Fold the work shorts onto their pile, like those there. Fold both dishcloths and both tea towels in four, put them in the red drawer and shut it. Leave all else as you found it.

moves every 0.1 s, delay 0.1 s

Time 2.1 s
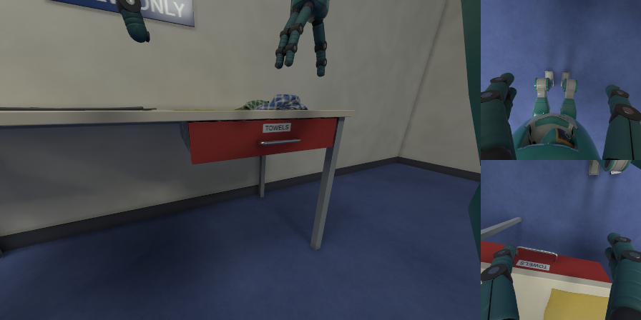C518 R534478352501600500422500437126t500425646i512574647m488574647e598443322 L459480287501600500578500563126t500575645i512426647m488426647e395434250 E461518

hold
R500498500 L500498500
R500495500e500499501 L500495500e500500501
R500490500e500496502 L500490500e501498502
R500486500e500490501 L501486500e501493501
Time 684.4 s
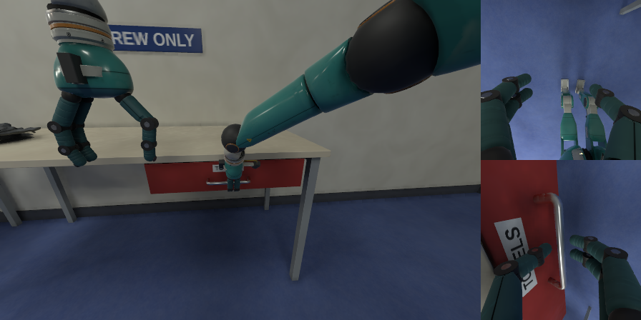C520 R493568383494581558508558419026t500478646i512521646m488521647e546482307 L448521314500600500599500510083t500551645i512450647m488450647e392435272 E494520

R506479482495500499500
R507480481494500499500
R507481480494500500500
R507481479494500500500
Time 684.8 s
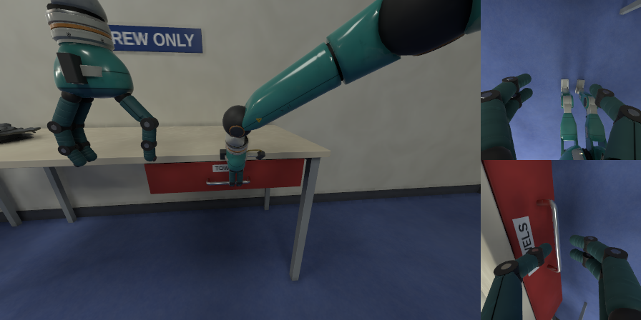C520 R495560375495585553509553416026t500478646i512521646m488521647e553474309 L448521314500600500599500510083t500551645i512450647m488450647e392435272 E494520

R506486484495500499500
R503493493
hold
hold
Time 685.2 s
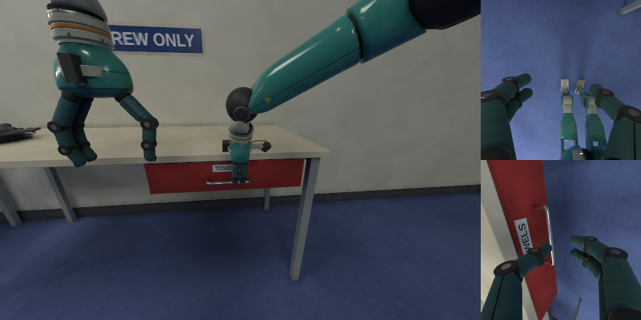C520 R498554369495588547509548413026t500478646i512521646m488521647e558468309 L448521314500600500599500510083t500551645i512450647m488450647e392435272 E494520

hold
hold
R504497495499499500500t500492500i500508500m500508500
R509492489498497499500t500483500i500517500m500517500
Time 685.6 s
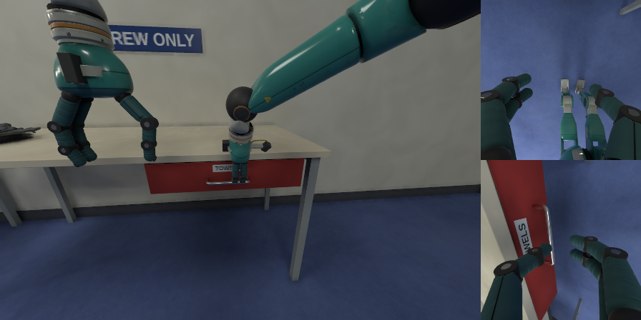C520 R498554368495588547509547412026t500478646i512521646m488521647e558468309 L448521314500600500599500510083t500551645i512450647m488450647e392435272 E494520

R515487484496496498500t500477500i500523500m500523500e518482499
R519484479495495497500t500478500i500522500m500522500e522477497
R521483477495495497500i500515500
R521483478494495497500
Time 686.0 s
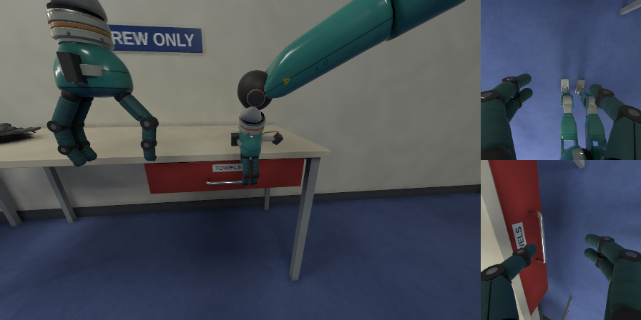C520 R506547359495591541517541410079t500451646i512547647m488547647e569459308 L448520314500600500599500510083t500551645i512450647m488450647e392434272 E494520

R521484478494495497500
R521484479494495497500
R522484479494495497500
R523485479494494497500
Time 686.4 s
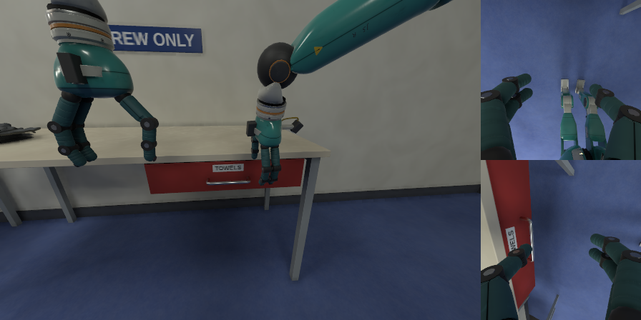C520 R514541350496594533525533409084t500449646i512550647m488549647e577453306 L448521314500600500599500510083t500551645i512450647m488450647e392435272 E494520

R523486479494492497500
R524485479494491497500
R524485480494490497500
R524486480494490497500e524485485
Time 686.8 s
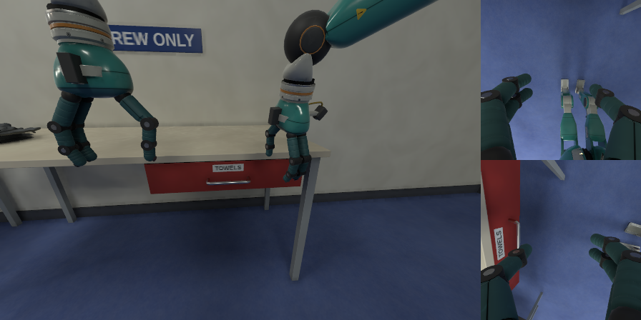C520 R525534341496597525537524410084t500449646i512550647m488550647e588447301 L448521314500600500599500510083t500551645i512450647m488450647e392435272 E494520

R524486480494490497500
R525486481494490497500
R526487481494490497500
R525488482495491497500
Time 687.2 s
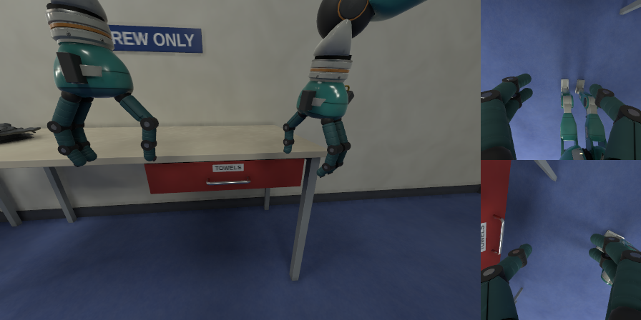C520 R536528332497599516552515416084t500449646i512550647m488550647e598442294 L448521314500600500599500510083t500551645i512450647m488450647e392435272 E494520

R519490487496493498500
R513494491497495499500
R507497496
R502499499
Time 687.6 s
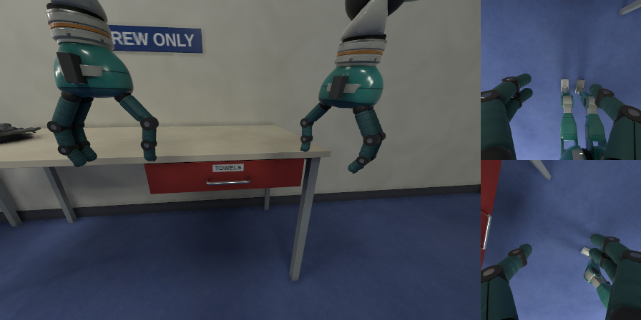C520 R543524326498599510560509421084t500449646i512550647m488550647e606441288 L448520314500600500599500510083t500551645i512450647m488450647e392435272 E494520

hold
hold
hold
hold
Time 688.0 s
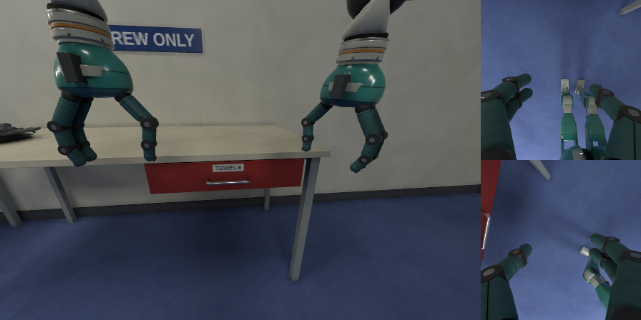C520 R544524326498599510560509421084t500449646i512550647m488550647e607441288 L448521314500600500599500510083t500551645i512450647m488450647e392435272 E494520

hold
hold
hold
hold
